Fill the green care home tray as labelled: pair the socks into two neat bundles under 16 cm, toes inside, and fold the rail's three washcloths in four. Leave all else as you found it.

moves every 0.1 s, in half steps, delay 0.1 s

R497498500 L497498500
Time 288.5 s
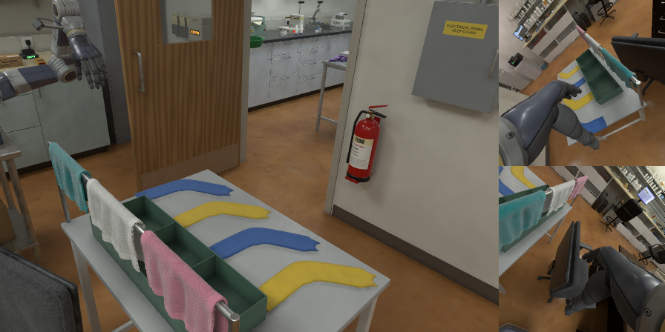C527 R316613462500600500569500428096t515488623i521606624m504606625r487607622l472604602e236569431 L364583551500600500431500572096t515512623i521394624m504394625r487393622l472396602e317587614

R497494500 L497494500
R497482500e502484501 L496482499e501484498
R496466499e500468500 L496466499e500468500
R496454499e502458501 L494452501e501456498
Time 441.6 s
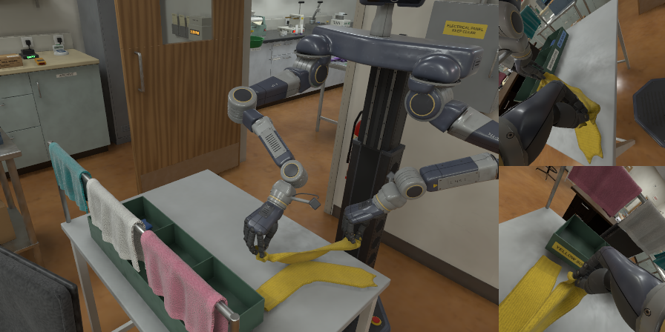C527 R510672451491599490430487430000t513538625i524547625m503550627r487547622l472549609e494593535 L581672474501600500598499479000t513463626i517450625m504451627r487453622l472451609e679598459

R509522474 L509524474
R509524474 L509526474
R509526474e530508473 L509526474
R509526474e534498465 L509526474
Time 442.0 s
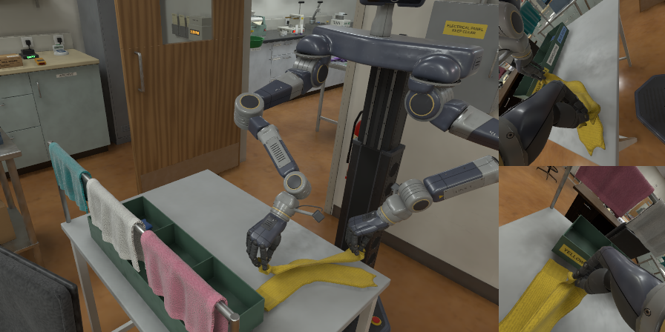C527 R512677445491599491430487430000t513538625i524547625m503550627r487547622l472549609e499597530 L583678467500600500598500479000t513463626i517450625m504451627r487453622l472451609e678595456

R509524474e534500468 L509526474
R509524474e535514476 L508526476
R508526479 L508526479
R509526482 L507524480
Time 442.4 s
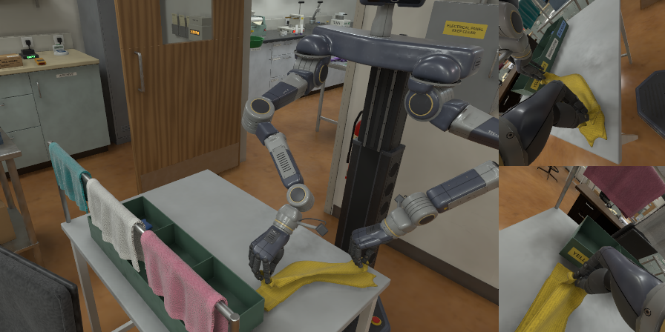C527 R514683438491599491430487430000t513538625i524547625m503550627r487547622l472549609e507598524 L585684461500600500598500479000t513463626i517450625m504451627r487453622l472451609e676593453

R506520482 L508522483
R504514488 L506514489
R502506494 L504508495
R503502500 L501502498
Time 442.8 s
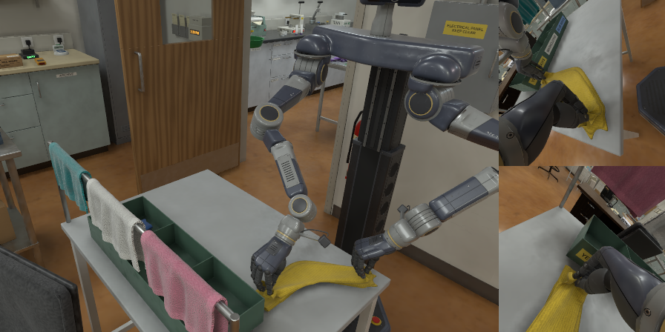C527 R516688434491599491430487430000t513538625i524547625m503550627r487547622l472549609e513601521 L586688457500600500598500479000t513463626i517450625m504451627r487453622l472451609e675594453

R500500503
hold
hold
R498500506 L498500506
R498502509 L497502510
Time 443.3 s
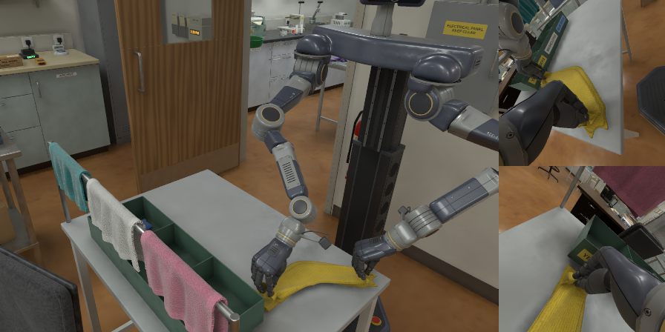C527 R516689434491599490430487430000t513538625i524547625m503550627r487547622l472549609e514602521 L586689456500600500598500479000t513463626i517450625m504451627r487453622l472451609e675595453

R498502509 L496502515
R498500509 L496502515
hold
R499498504
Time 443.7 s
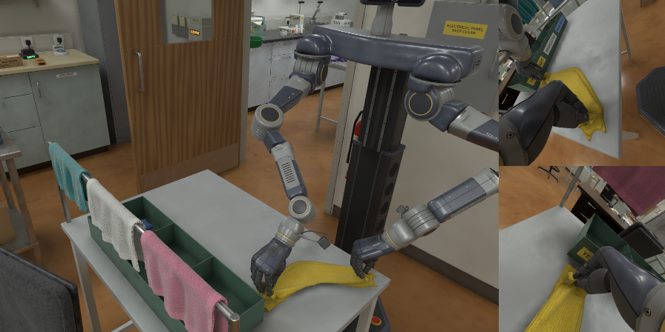C527 R516689435491599490430487430000t513538625i524547625m503550627r487547622l472549609e513602521 L586690458500600500598500479000t513463626i517450625m504451627r487453622l472451609e675595453

hold
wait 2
Rt504524490i496490495m502493496r500501500l500502500 L502498501t504475490i503513495m500507496r500499500l500499500
R499496502t503512495i497499499m501501498r500507500l499506500 L503496502t503488495i503503498m500497498r499491501l498492501
Rt502498498i499510501m500512500r499517502l499516501 L503496502t501506498i502487501m500487500r499484500l499483501
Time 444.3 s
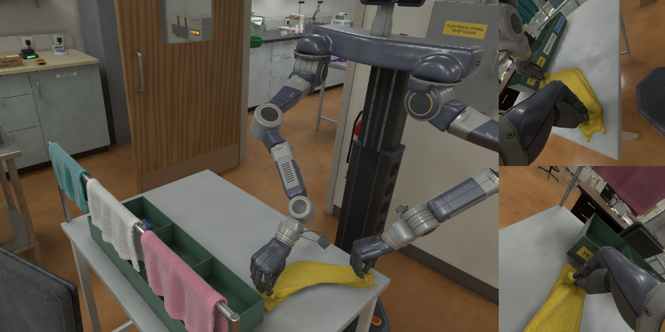C527 R515689435491599490430487430000t513538625i522548625m504550627r487548622l472550609e512602521 L586690458500600500598500479000t515460625i521452625m503450627r487452622l472450610e675595453

R499494502t503491500i500515501m500513500r500513500l500516500 L503496502t500517500i500484500m501485500r500482501l500483500
Rt503488500i499516500m500512499r501508499l502507499 L503494502t500517501i500484500m500486499r501489499
R499494502t501492501i499509500m500505499r501504499l501504499 L503494502i500490500m500491499r501492499l501493499
Ri500503499 L504496501t500503500l501495499
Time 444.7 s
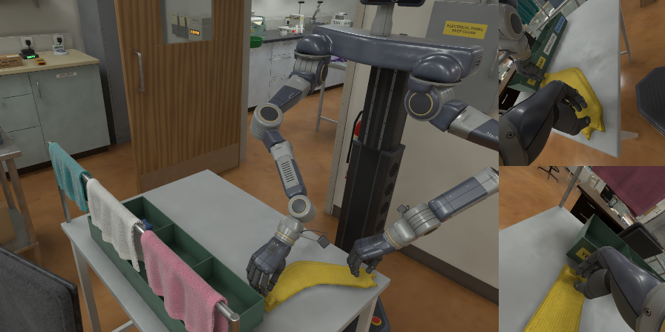C527 R515689435491599490430487430016t515531624i521562626m504563626r487562622l472564609e512601521 L587689458500600500598500479022t515473624i521436625m504435626r487434622l471433610e676594453

R499496502i500499500r500502500l500503500 L504496501i500498500
R500496503t500501500 L503496502
R499494502 L503496502
hold
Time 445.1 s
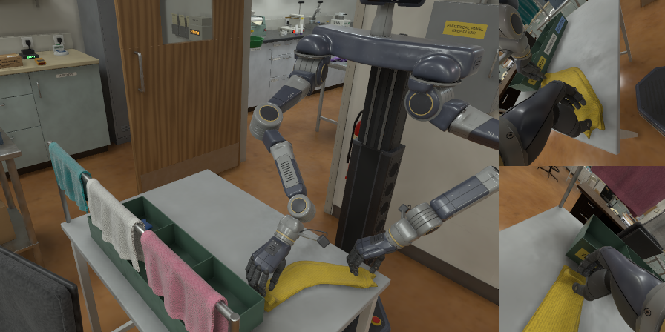C527 R515688435491599490430487430021t516529625i521565626m504565625r488565622l472567609e512601521 L587688458500600500598500479030t515476624i521431625m504431625r488430621l472428609e677594454

hold
R500498503
hold
Rt499496500i500503500m500503500r500504500l500503500 Lt500504500i500496500m500496500r500496500l500496500
R500496503t499493500i500507500m500507500r500507500l500507500 L500498503t500507500i500493500m500492500r500493500l500493500
R502494504
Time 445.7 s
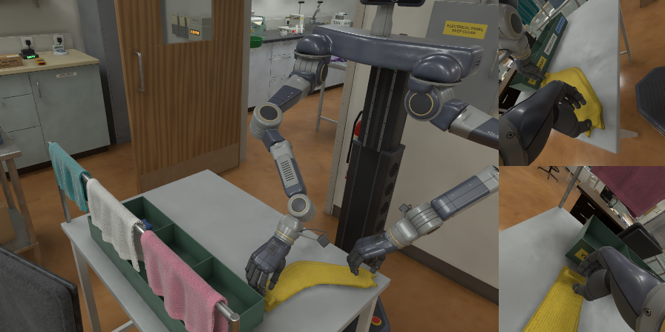C527 R515688434491599490430487430024t515527625i521566626m504566625r488567622l472569609e512601521 L588688458500600500598500479034t515478624i521428625m504429625r488428621l472426609e677594454

R501488506 L501498498502500501500t500504500i500496500r500496500
R502482507 L502498497500500503500
R503476510501500498500 L502498497500500503500
R503474512 L504498498500500503500
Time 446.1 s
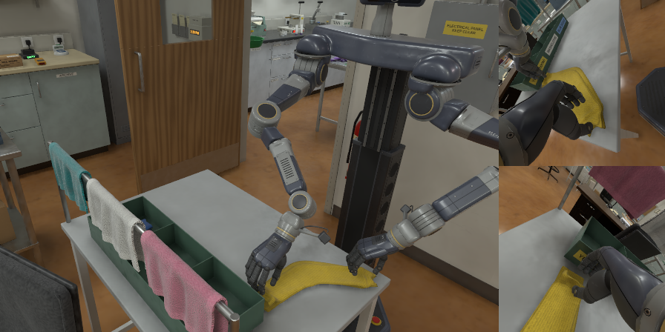C527 R515685435491599490430487430034t514523625i521571626m504572625r488571622l472574609e511599522 L588688457499600500598501479045t515483624i521423625m504423625r488423621l472421609e677594455

R505470514502500497500 L505500496499500504500
R504468515 L504500498501500506500
R502466517501500498500 L503500500
R500466520502500497500 L503500500500500503500
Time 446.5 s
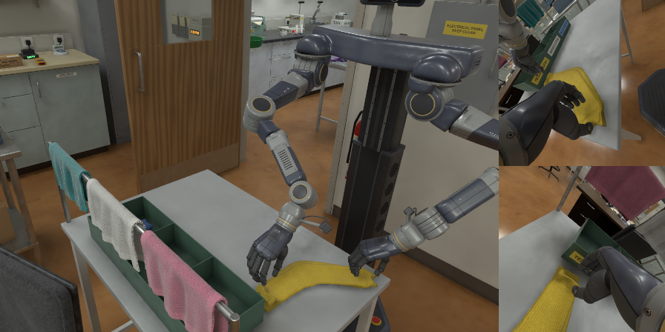C527 R516679438492599492430489430034t514523625i521571626m504572625r488572622l472574609e506596523 L589688456495600501598505479045t515483624i521423625m504423625r488423621l472421609e680596459

R496464529 L503502500500500503500
R487460538504500498500 L502504501500500503500
R480458547505500496500 L503504502500500503500
R473460552504500495500 L503504502500500503500
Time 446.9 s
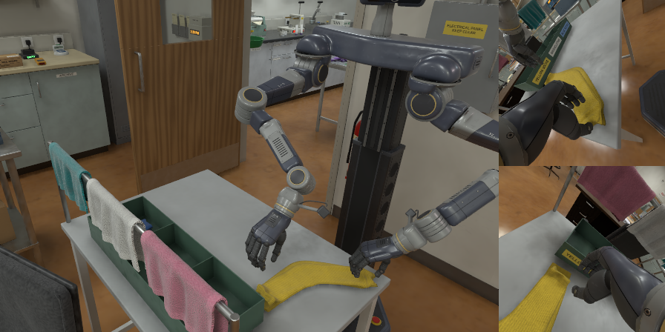C527 R514671444494600494429492430034t514523625i521571626m504572625r488572622l472574609e500590527 L589689456493600501597507479045t515483624i521423625m504423625r488423621l472421609e681599461

R472464557502500497500 L503506502500500503500
R470468560504500498500 L500506503
R470474560505500496500 L502506501500500503500
R469482562 L502506501
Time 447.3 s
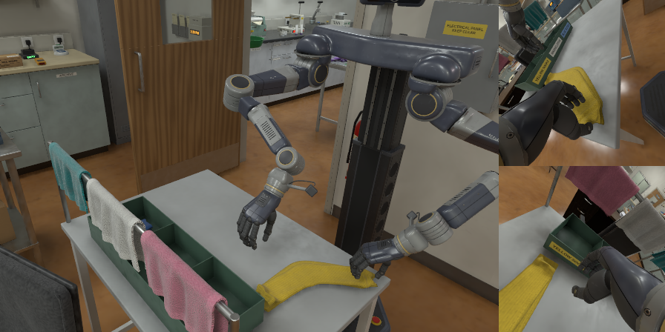C527 R508663456496600497429495429034t514523625i521571626m504572625r488572622l472574609e490584537 L590690456491600502597509479045t515483624i521423625m504423625r488423621l472421609e682601464

R469486564502500497500e465490564 L500504503
R467488568502498497500e467490568 L500504503
R467492568502498497500 L500504503
R468494566 L500504503
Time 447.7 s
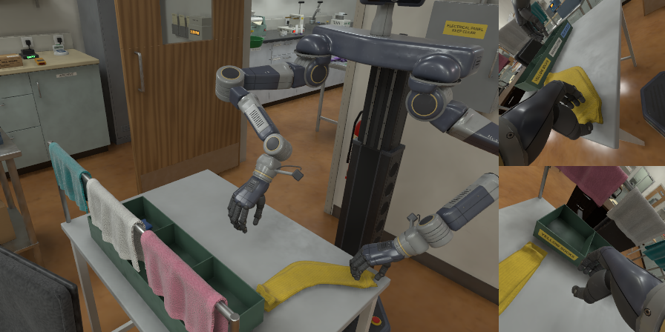C527 R500660472499600498430498429034t514523625i521571626m504572625r488572622l472574609e481579554 L590692456491600502597510479045t515483624i521423625m504423625r488423621l472421609e682603466

R471494558501500498500
R477498548 L500502503
R484498531503498500500
R491498518
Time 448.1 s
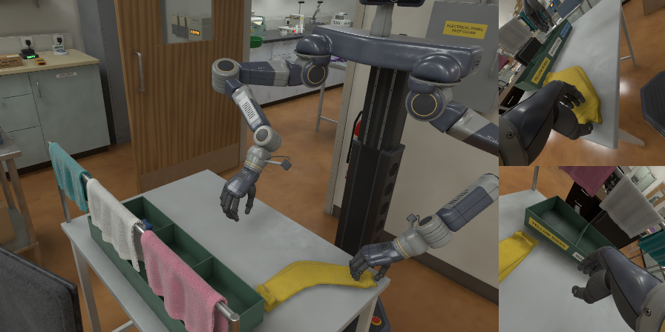C527 R495660482500600499430500428034t514523625i521571626m504572625r488572622l472574609e478577564 L590692456491600502597510479045t515483624i521423625m504423625r488423621l472421609e682604466

hold
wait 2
R500500503
L502500501
L502502501
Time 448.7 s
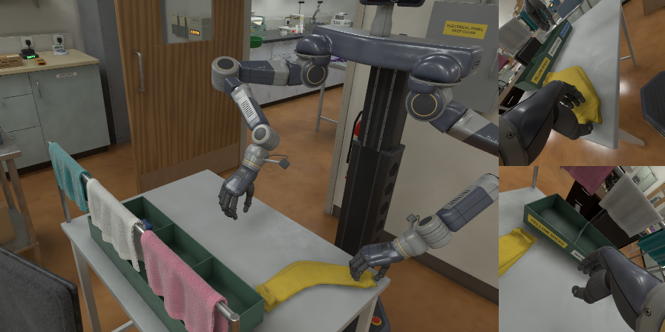C527 R495660483500600500430500428034t514523625i521571626m504572625r488572622l472574609e478576565 L590692456491600502597510479045t515483624i521423625m504423625r488423621l472421609e682604466

L500506503
L500508503
L500508503
L502506501
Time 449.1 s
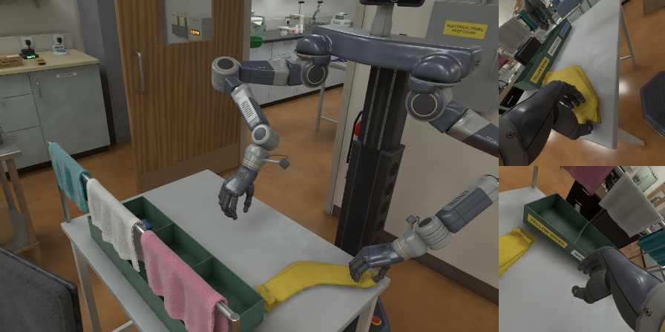C527 R495660483500600500430500428034t514523625i521571626m504572625r488572622l472574609e478576565 L590694456491600502597510479045t515483624i521423625m504423625r488423621l472421609e682605466

hold
hold
L499506502t500495500i500505500m500505500r500505500l500506500
L496506502
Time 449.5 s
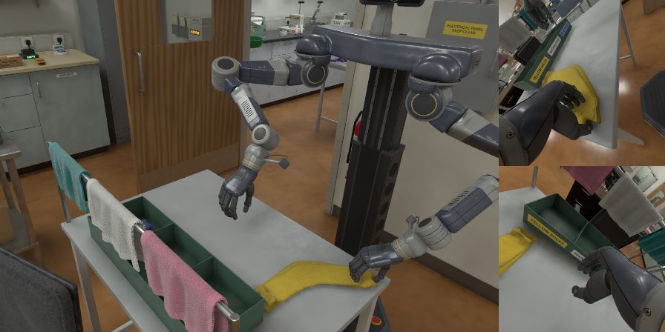C527 R495660483500600500430500428034t514523625i521571626m504572625r488572622l472574609e478576565 L590694456491600502597509479045t515483624i521423625m504423625r488423621l472421609e681604466

L495506504i500505500m500505500r500505500l500506500
L492506504i500505500m500505500r500505500l500506500
L492506504i500505500m500505500r500505500l500505500
L492504504t500499500i500505500m500505500r500505500l500505500
